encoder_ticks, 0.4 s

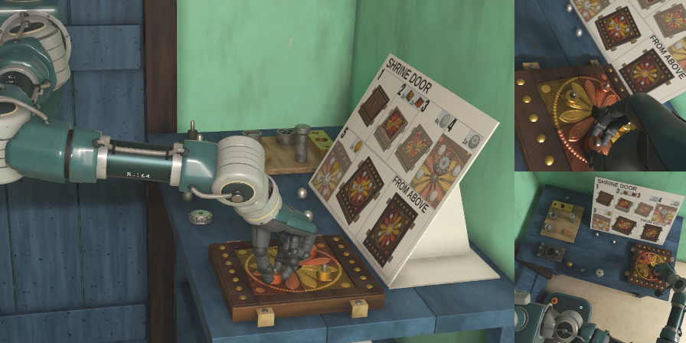R joints 101 105 -106 93 116 -59 -54, 383 -515 44, 0 0 -100, 84 54 0, 13, tips 15 32 124, 24 62 125, 5 58 125, -10 43 56, -22 42 51. Torso joints 592. Base. Camera 45 -1595 653, 25 89 -37, 97 -26 3
3193,3238,838,3102,3371,1373,1436,13,15,32,124,24,62,125,5,58,125,-10,43,56,-22,42,51,592,0,0,2048

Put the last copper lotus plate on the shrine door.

3195,3233,836,3092,3383,1359,1409,0,17,54,116,22,48,121,5,48,120,-10,42,56,-22,42,51,592,0,0,2048
